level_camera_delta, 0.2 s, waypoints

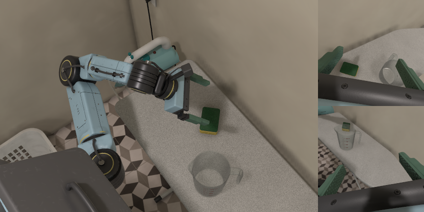R 101 956 25, 34 45 83, 89 -43 -13, 110. L 62 941 527, 76 65 0, -7 9 -99, 110. Camera 2163, -6 87 48, 100 7 0

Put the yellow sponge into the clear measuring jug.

L515523507500498498500
